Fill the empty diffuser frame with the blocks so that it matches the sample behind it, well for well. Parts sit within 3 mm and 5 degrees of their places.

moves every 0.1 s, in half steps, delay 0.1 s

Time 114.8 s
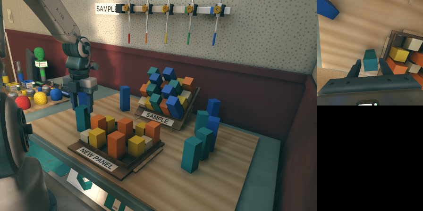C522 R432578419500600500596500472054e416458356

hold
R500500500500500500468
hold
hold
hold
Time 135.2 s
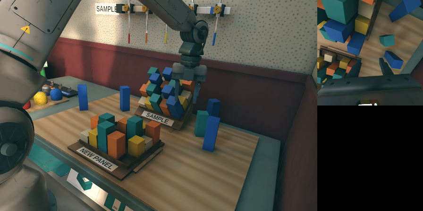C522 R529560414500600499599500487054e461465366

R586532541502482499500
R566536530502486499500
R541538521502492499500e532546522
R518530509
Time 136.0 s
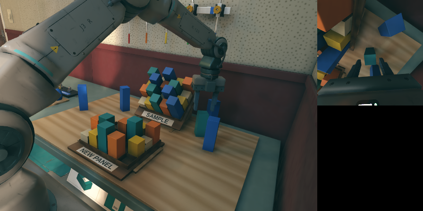C522 R547571422500600500600500499054e478483375

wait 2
R501512502
R501526502500502500500
R501532502
R500526500
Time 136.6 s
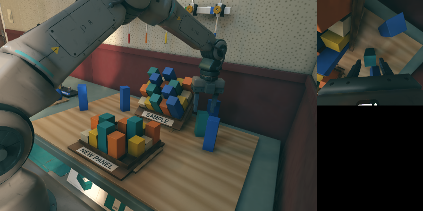C522 R547573423500600500600500499054e479484376

R500516500
R500508500
hold
hold
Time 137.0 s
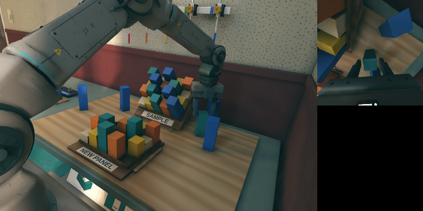C522 R547577423500600500600500498054e479486377

R499500498500500500468
hold
hold
hold
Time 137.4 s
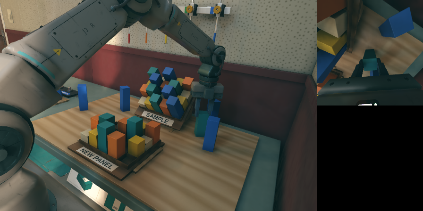C522 R547577423500600500600500498037e479485377

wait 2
R500474500
R500446500
R496418501500502500500
R490404500
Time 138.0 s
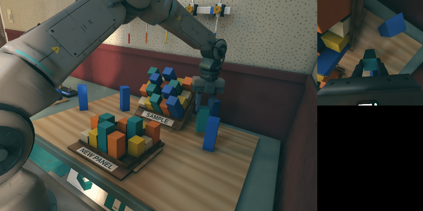C522 R547570423500600500600500498037e479483375

R480394499500504500500
R470394499500506500500
R454400500500508500500e456458482
R440410500498512501500
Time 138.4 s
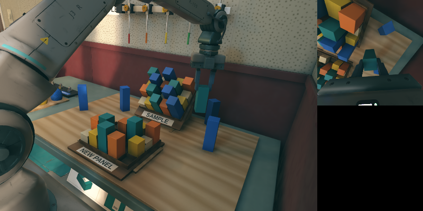C522 R542548423500600501600500495037e474474370

R422426500498516501500
R410442499500518500500
R400462498500518500500
R393480500500520500500
